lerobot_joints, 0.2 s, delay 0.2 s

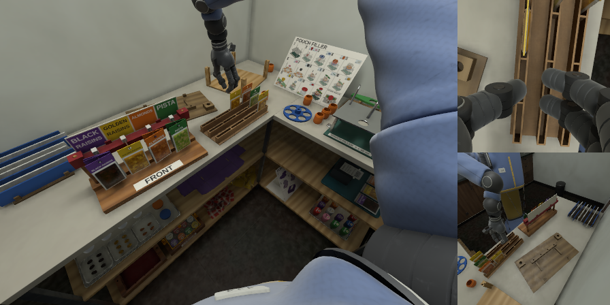R joints 122 23 -135 83 -70 23 -66, 915 -283 198, 7 -18 -98, -88 -47 2, 14, tips 0 -19 177, 15 17 178, -15 17 178. Torso joints 640. Base. Camera 133 -31 634, 64 -21 -74, -32 -95 0
{"j1.pos": 122.1, "j2.pos": 23.3, "j3.pos": -134.5, "j4.pos": 82.9, "j5.pos": -70.0, "j6.pos": 23.0, "j7.pos": -65.8, "grip.pos": 9, "thumb_x.pos": 0.0, "thumb_y.pos": -19.0, "thumb_z.pos": 176.6, "index_x.pos": 15.2, "index_y.pos": 17.4, "index_z.pos": 178.2, "middle_x.pos": -15.2, "middle_y.pos": 17.3, "middle_z.pos": 178.2, "t1.pos": 639.5, "forward.pos": 0.0, "left.pos": 0.0, "turn_left.pos": 0.0}

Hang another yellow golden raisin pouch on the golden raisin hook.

{"j1.pos": 116.9, "j2.pos": 24.3, "j3.pos": -132.9, "j4.pos": 76.1, "j5.pos": -70.5, "j6.pos": 20.3, "j7.pos": -69.8, "grip.pos": 9, "thumb_x.pos": 0.0, "thumb_y.pos": -19.1, "thumb_z.pos": 176.6, "index_x.pos": 15.2, "index_y.pos": 17.5, "index_z.pos": 178.1, "middle_x.pos": -15.2, "middle_y.pos": 17.5, "middle_z.pos": 178.2, "t1.pos": 640.5, "forward.pos": 0.0, "left.pos": -0.1, "turn_left.pos": 0.0}
